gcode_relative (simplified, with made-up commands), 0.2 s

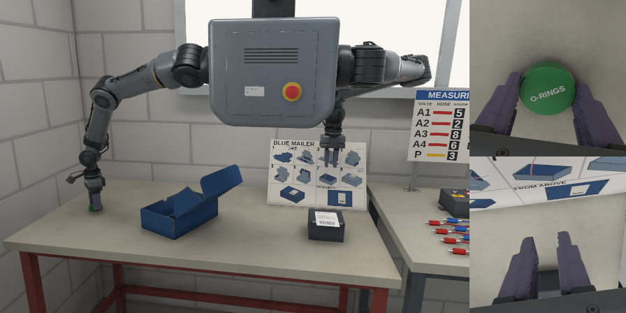R 442 -221 202, 1 0 -100, 6 -100 0, 23. L 254 746 28, 0 0 -100, 70 71 0, 55. Base. Camera -985 -66 599, 95 17 -26, 17 -99 0

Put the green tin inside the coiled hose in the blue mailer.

T2 G91 G1 X0.0 Y-0.4 Z24.9 A0.0 B0.0 C0.0 S44.7
